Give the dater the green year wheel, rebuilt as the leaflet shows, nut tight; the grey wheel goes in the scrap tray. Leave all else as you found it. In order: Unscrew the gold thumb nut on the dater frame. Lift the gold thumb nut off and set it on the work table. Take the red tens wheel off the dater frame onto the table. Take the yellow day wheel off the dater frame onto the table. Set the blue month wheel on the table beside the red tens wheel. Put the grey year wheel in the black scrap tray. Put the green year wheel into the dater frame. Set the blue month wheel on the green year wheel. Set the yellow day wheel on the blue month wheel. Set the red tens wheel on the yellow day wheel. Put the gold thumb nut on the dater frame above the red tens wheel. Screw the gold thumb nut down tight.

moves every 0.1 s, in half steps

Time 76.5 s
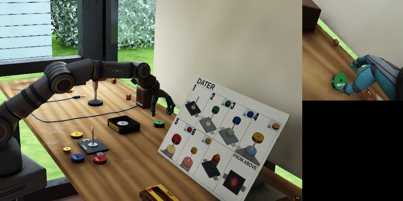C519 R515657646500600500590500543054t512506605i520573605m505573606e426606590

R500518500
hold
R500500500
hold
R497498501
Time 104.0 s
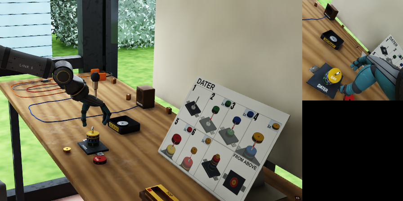C519 R456643585500600500592500538056t513505605i520573605m506573605e359582552

R539496393500502500500
R538532395
R529562417
R520578444
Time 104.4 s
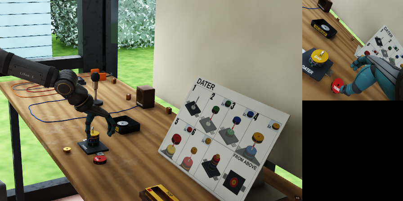C519 R462648566500600500593500538056t513505605i520573605m506573605e363582549

R510578470
R505568487
R501548496
hold
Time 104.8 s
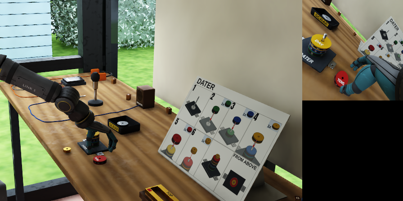C519 R463659563500600500593500537056t513505605i520573605m506573605e367583546

hold
R499502502
hold
hold
R501510503
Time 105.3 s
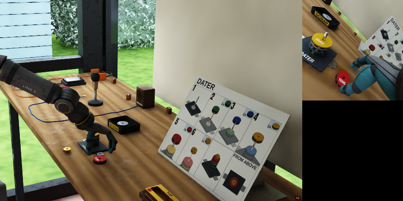C519 R463659563500600500593500537056t513505605i520573605m506573605e367584546

R501526503t500501500
R500536504t500505500i500495500m500495500e514506486
R499538502
R500528500t500505500i500495500m500495500
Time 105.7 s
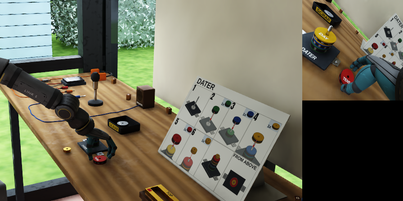C519 R463665564500600500593500537048t513509605i520569605m506569605e369584545

Rt500505500i500495500m500495500
Ri500495500m500495500
R500500500500498500500t500504500i500495500m500496500
Rt500504500i500495500m500496500
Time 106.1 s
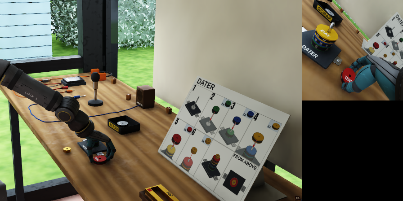C519 R463666564500600500593500538039t513512605i520564605m505564605e370585544

Rt500501500i500499500m500500501
R502500501t500506499i500498499m500498499
Rt501512498i500496499m500496499
Rt501514498i500494499m500494498
Ri499493499
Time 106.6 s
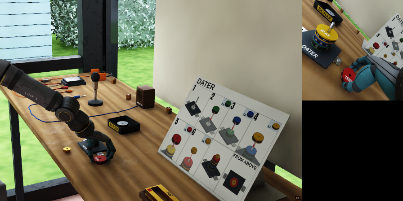C519 R463666564500600500592500538037t513514604i520564605m506564605e370585544

R500486500t501514498i499492499m500492498
R500466500
R499438502i499492499
R500418506
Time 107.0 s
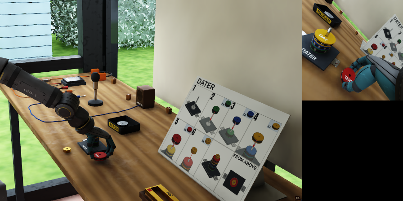C519 R463662564500600500592500538037t513514604i520563605m506563605e368584545

R496402516
R491394529
R482404551
R474426576
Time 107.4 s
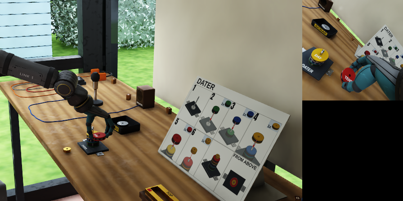C519 R461644568500600500592500538037t513514604i520563605m506563605e362582549

R468456591
R467482594
R470504585
R476520570
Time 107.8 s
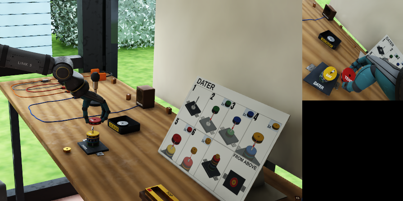C519 R456639583500600500592500538037t513514604i520563605m506563605e358582552

R483530549
R491534529
R497528512
hold
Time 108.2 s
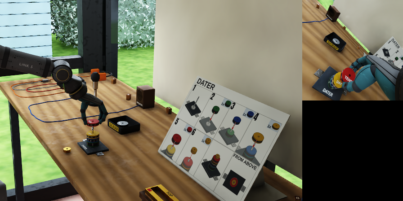C519 R454645590500600500592500538037t513514604i520563605m506563605e358582553

hold
R500500500
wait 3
R501502498500502500500
R501506498
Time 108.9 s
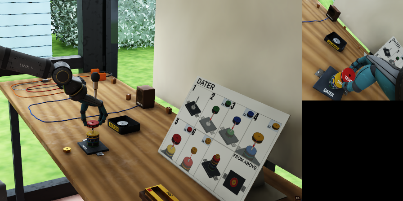C519 R454645590500600500592500538037t513514604i520563605m506563605e358582553

R500510500
R502512501
R502512501
R502510501
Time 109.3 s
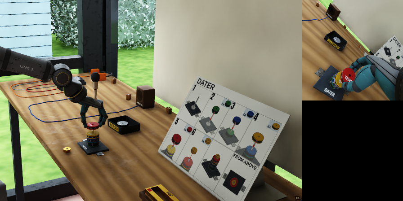C519 R454647590500600500593500537037t513514604i520563605m506563605e359582552

hold
hold
hold
R500510500
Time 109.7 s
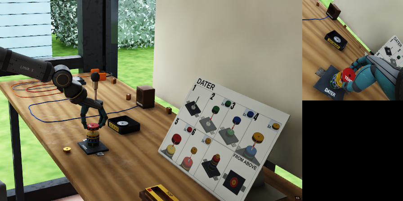C519 R454648590500600500593500537037t513514604i520563605m506563605e359582552

R500520500
R502526501
R502522501
R502512501
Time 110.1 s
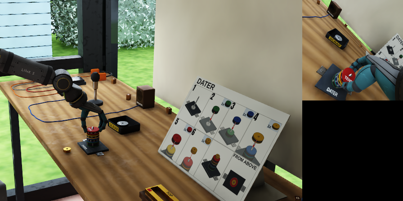C519 R454652590500600500593500537037t513514605i520563605m506562605e360582552

Rt501511498i499495499m500496499
Rt500504500i500498500m500499500
Rt500499500i500501500m500501500
Rt500499500i500501500m500501500
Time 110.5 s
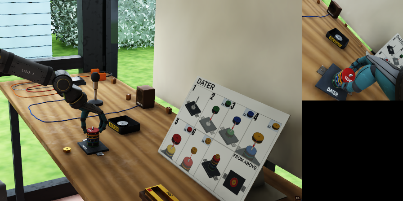C519 R454652590500600500593500537039t513512605i520564605m506564605e360582552

Rt500499500i500502500m500502500
Rt500498500i500503500m500502500
Rt500495500i500506500m500506500
Rt500493500i500508500m500508500
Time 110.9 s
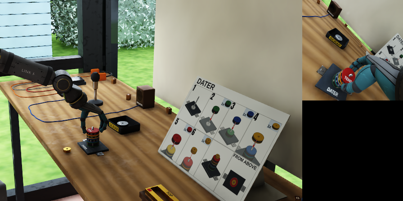C519 R454652590500600500593500537047t513509605i520568605m506568605e360582552

Rt500495500
Rt500498500
R500498500500498500500
R500480500500496500500
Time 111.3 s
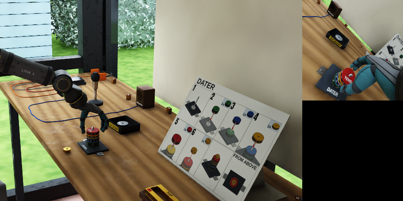C519 R454652590500600500592500538055t513505605i520573605m506573605e360582552

R500462500500490500500
R497452497500478500500
R490454494500466500500
R481464488500458500500
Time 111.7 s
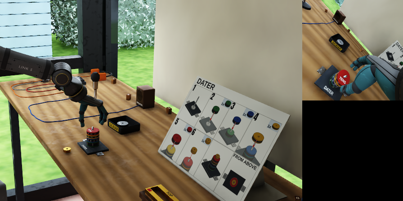C519 R453645590500600500588500548055t513505605i520573605m506573605e358582552

R472472484500454500500t500503500i500498500m500497500
R467482480500452500500t500505500i500495500m500495500
R464488477500452500500
R464494477500452500500t500504500i500495500m500495500
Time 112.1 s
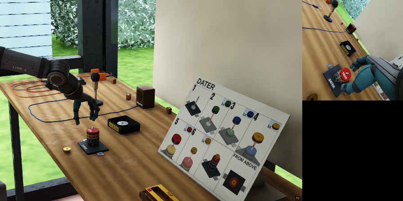C519 R447641586500600500569500572047t513509605i520569605m506568605e355581553

R461498478500452500500t500504500i500495500m500495500
R463502479500452500500t500504500
R464508477499454502500t500501500i500499500m500499500
R466516478499454502500t500506499i500497499m500497499
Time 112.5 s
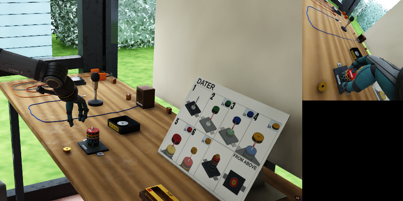C519 R440642582501600500546500589039t513513605i520565605m506564605e353581552

R469524481499454502500t500501500i500499500m500499500
R472530484499454502500t500506500i500496500m500497500
R477536487500454500500t500499500i500501500m500501500
R483540489500454500500i500501500m500501500
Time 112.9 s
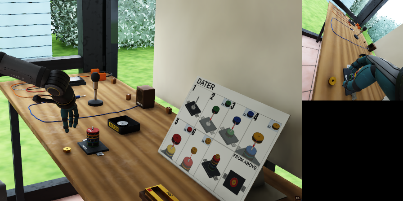C519 R435647579501600500520500598034t513516604i520563605m506563605e356582551

R488542491500452500500
R493544495499452502500
R496544499499454502500
R498546499500462500500
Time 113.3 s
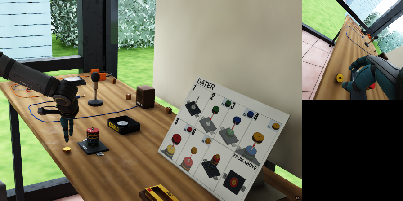C519 R434655579500600500492500600037t513514604i520564605m506564605e364583548

R498542499500470500500e538510481
R500528500500482500500
R500514500
hold
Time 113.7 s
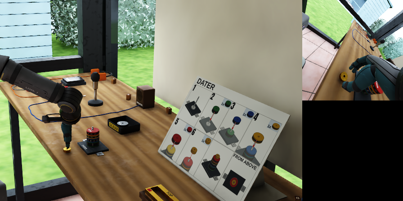C519 R433659578500600500481500598037t513514604i520564605m506564605e369584546

hold
hold
R499516504
R497530507t500503500i500497500m500498500
R497540507t500505500i500495500m500496500
